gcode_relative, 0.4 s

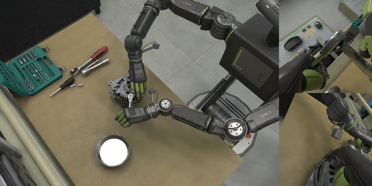R 435 -323 842, 3 -4 -100, 45 89 -3, 96, tips -22 -24 106, 25 87 128, 4 119 122, -14 128 108, -38 125 83. L 645 -226 861, 70 -23 -67, -58 36 -73, 0, tips 24 -67 106, 22 -46 62, 6 -40 63, -10 -36 60, -21 -37 62. Camera 855 181 1968, -30 -37 -88, -76 65 -1

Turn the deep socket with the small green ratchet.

T1 G91 G1 X0.0 Y4.0 Z1.8 A-0.1 B0.4 C-2.9 S96.0
T2 G91 G1 X2.1 Y1.2 Z-0.4 A-0.2 B0.0 C1.4 S0.0
